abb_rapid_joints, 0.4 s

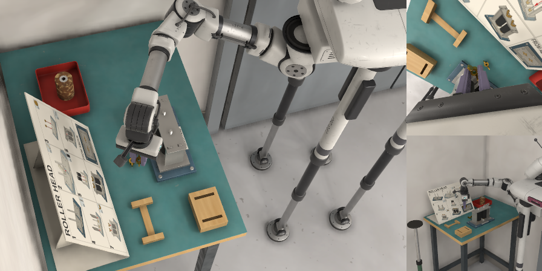R joints 19 110 -88 86 -70 94 6, 734 244 136, 0 -1 -100, 89 -46 0, 16. Torso joints 569. Camera 848 1025 1701, -17 -46 -87, -98 18 9
MoveAbsJ [18.7,110.0,-87.6,85.9,-70.1,94.0,5.9], vmax, fine, tool0;
g_MoveTo 16.4;
Set_torso [569.3];

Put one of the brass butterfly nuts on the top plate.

MoveAbsJ [28.5,111.7,-78.9,98.6,-66.9,97.4,-9.0], vmax, fine, tool0;
g_MoveTo 0.4;
